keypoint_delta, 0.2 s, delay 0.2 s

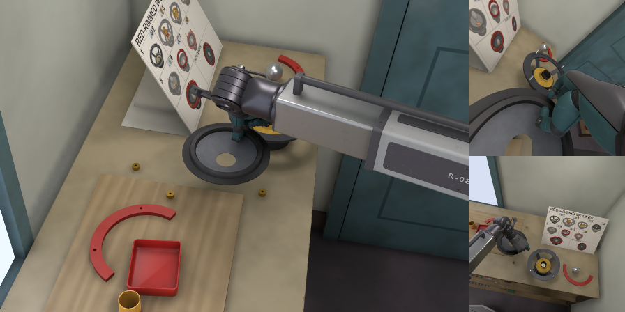R 84 914 1020, 0 100 -1, 49 1 87, 5, tips 18 29 104, 18 65 105, 7 33 70, -8 28 64, -17 31 56. Base. Camera 1059, 5 70 72, 100 -7 0

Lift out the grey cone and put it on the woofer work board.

R492558461502500504499500495t500504497i501494497m500500501r500500500l500500500 B500500500
